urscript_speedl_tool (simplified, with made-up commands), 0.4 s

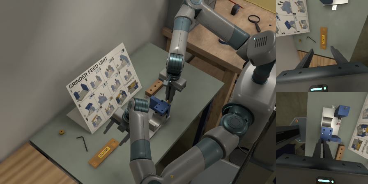R 213 1323 1104, 0 100 0, -79 0 62, 9. L -56 1299 850, -39 92 6, 81 37 -46, 77. Camera 1487, 3 76 65, 100 -4 0

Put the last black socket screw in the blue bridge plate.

right: speedl(in_tool([-0.001, 0.000, 0.024, 0.00, 0.00, 0.00]), a=5)
right: rq_move(255)
left: speedl(in_tool([0.001, -0.001, 0.000, 0.00, 0.00, 0.00]), a=5)
left: rq_move(103)
